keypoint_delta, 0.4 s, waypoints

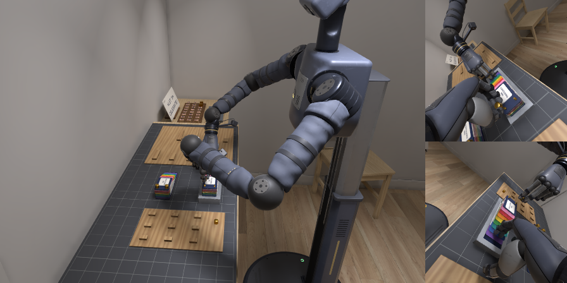R 6 749 1189, -1 100 -2, -8 -2 -100, 68, tips 15 5 124, 24 88 125, 6 88 125, -10 41 66, -22 39 59. L -28 685 994, 0 100 0, -24 0 -97, 8, tips 15 -37 123, 24 -59 125, 6 -60 125, -10 -42 56, -22 -42 51. Base. Camera 802, 0 47 88, 100 0 0

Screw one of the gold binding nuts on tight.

R499505499504499509503502500t500500500i500500501m500504502r500500500l500501500 L499508499502499508499499493t501492498i499504499m500504499r500500500l501501501 B500500500
